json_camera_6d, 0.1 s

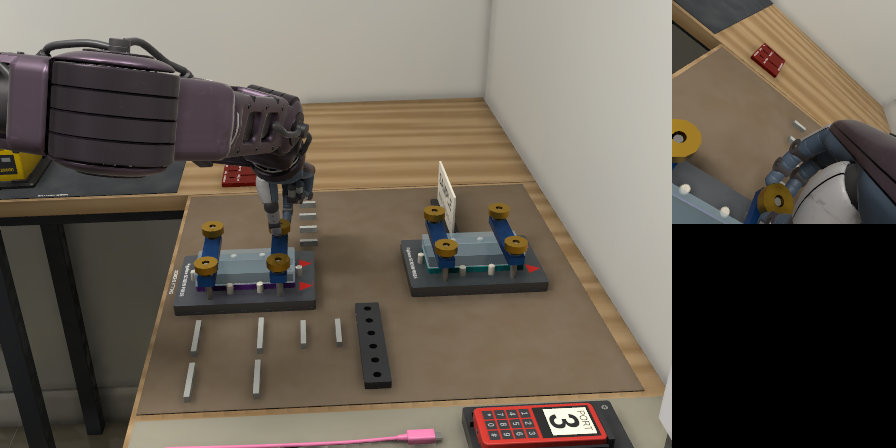R -73 -1 993, 1 88 48, 9 -48 87, 18, tips 12 24 104, 22 53 105, 4 56 105, -9 35 47, -18 35 43. Base. Camera 537, -2 -88 -48
{"arm": {"position": [-0.073, -0.001, 0.993], "rotation": [-0.996, -0.031, 0.085, 0.089, -0.480, 0.873], "gripper": 0.018, "thumb": [0.012, 0.024, 0.104], "index": [0.022, 0.053, 0.105], "middle": [0.004, 0.056, 0.105], "ring": [-0.009, 0.035, 0.047], "little": [-0.018, 0.035, 0.043]}, "base": [0.000, 0.000, 0.000]}

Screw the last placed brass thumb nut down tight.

{"arm": {"position": [-0.073, -0.001, 0.993], "rotation": [-0.946, -0.140, 0.293, 0.324, -0.453, 0.831], "gripper": 0.003, "thumb": [0.017, 0.053, 0.091], "index": [0.017, 0.036, 0.098], "middle": [0.004, 0.040, 0.098], "ring": [-0.009, 0.035, 0.047], "little": [-0.018, 0.035, 0.043]}, "base": [0.000, 0.000, 0.000]}
